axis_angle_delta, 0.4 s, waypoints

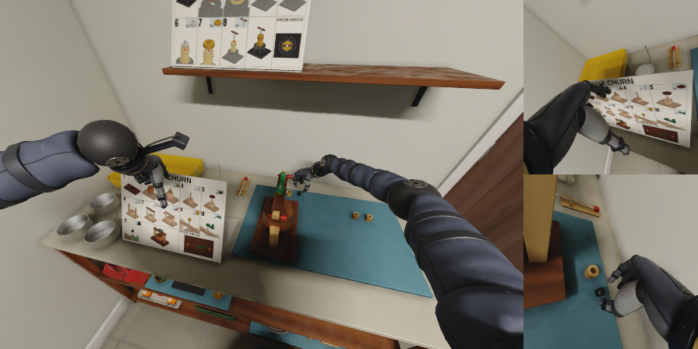R 722 -295 59, -1 -1 -100, 86 50 -1, 20, tips 15 23 124, 15 71 125, 7 43 74, -10 40 66, -22 39 59. L 521 201 316, 0 0 -100, -96 -26 0, 96, tips 15 13 123, 24 -106 124, 6 -106 125, -10 -40 66, -21 -39 59. Base. Camera 135 -13 647, 77 -12 -63, -15 -99 0

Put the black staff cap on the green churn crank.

right position: 0.1 0.0 -1.1; rotation: -0.17 -0.98 0.00 0.1; gripper: 1.8; thumb: 0.0 0.2 0.0; index: 0.0 -0.3 -0.1; middle: 0.0 0.0 -0.1; ring: 0.0 0.0 0.0; little: 0.0 0.0 0.0
left position: 0.0 0.0 0.1; thumb: 0.0 0.0 0.0; index: 0.0 0.1 0.0; middle: 0.0 0.0 0.0; ring: 0.0 0.0 0.0; little: 0.0 0.0 0.0
base: 0.0 0.0 0.0
